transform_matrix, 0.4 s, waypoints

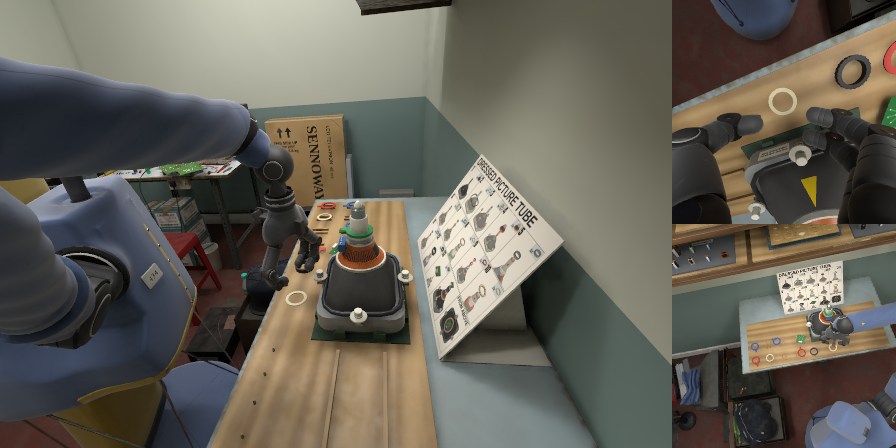R 519 -190 80, 0 0 -100, 68 73 0, 49, tips 0 -36 160, 15 35 162, -15 35 162. Base. Camera 546 -787 522, 12 87 -48, 98 -18 -8
matrix: -0.733 0.680 0.005 0.519 0.680 0.733 -0.005 -0.190 -0.007 0.000 -1.000 0.080; gripper: 0.049; thumb: 0.000 -0.036 0.160; index: 0.015 0.035 0.162; middle: -0.015 0.035 0.162
base: 0.000 0.000 0.000

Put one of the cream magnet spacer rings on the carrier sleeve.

matrix: -0.751 0.661 0.002 0.512 0.661 0.751 -0.002 -0.190 -0.003 0.000 -1.000 0.011; thumb: 0.000 -0.037 0.160
